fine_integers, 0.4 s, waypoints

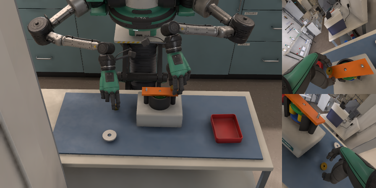R 474 -102 872, -1 0 -100, 99 17 -1, 46, tips 15 16 125, 24 77 125, 7 78 126, -10 41 66, -21 39 59. L 506 134 981, -1 0 -100, -94 -33 1, 38, tips 15 -21 125, 24 -73 125, 6 -74 125, -10 -40 67, -22 -39 59. Base. Camera 1473 51 1808, -75 -3 -67, -4 100 -1
47388,-10169,87224,-20208,-23972,150,4628,1484,1605,12460,2401,7698,12524,659,7768,12570,-959,4060,6563,-2145,3923,5936,50630,13446,98083,25596,-18155,-97,3786,1539,-2058,12470,2359,-7330,12522,604,-7359,12504,-987,-4032,6653,-2163,-3886,5914,0,0,0

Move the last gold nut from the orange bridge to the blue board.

47353,-10115,87256,-20211,-23980,152,4567,1491,1614,12462,2398,7705,12522,655,7762,12574,-961,4068,6516,-2090,3954,5855,50587,13540,98178,25595,-18152,-90,3766,1561,-2085,12468,2356,-7337,12520,601,-7367,12500,-973,-4060,6612,-2138,-3885,5913,10,-13,-1
